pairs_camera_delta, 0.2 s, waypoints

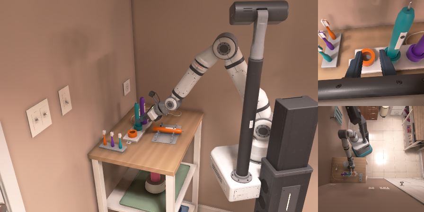R -98 68 1606, -75 38 54, 37 -44 82, 32. Base. Camera 884, -2 -90 -44

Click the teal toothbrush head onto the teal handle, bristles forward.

position x=-33 y=+16 z=-42 rotation rx=-3.6 ry=-2.1 rz=-12.7
